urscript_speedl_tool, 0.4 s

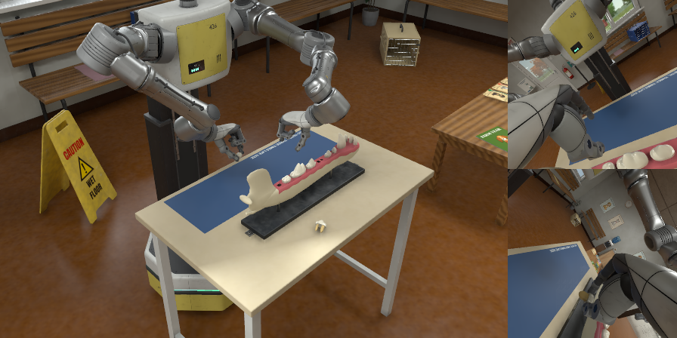R -61 876 1362, 47 88 -1, 48 -25 84, 8, tips 16 32 134, 18 65 135, 7 48 68, -11 47 60. L 105 818 1335, -16 98 12, 79 20 -58, 29, tips 13 -19 134, 17 -82 135, 7 -47 80, -11 -43 71. Base. Camera 1064, -1 57 82, 100 1 0

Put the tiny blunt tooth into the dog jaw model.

speedl(in_tool([-0.102, 0.065, -0.097, -0.23, -0.06, -0.12]), a=5) # right
rq_move(255) # right
set_thumb([0.000, -0.003, 0.001]) # right
set_index([0.000, 0.000, 0.000]) # right
set_middle([0.000, 0.003, -0.002]) # right
set_ring([0.000, 0.000, 0.000]) # right
speedl(in_tool([-0.042, -0.112, -0.103, 1.19, -0.21, -0.73]), a=5) # left
rq_move(184) # left
set_thumb([0.000, 0.000, 0.000]) # left
set_index([0.000, 0.000, 0.000]) # left
set_middle([0.000, 0.000, 0.000]) # left
set_ring([0.000, 0.000, 0.003]) # left
set_base([0.000, 0.000, 0.000])
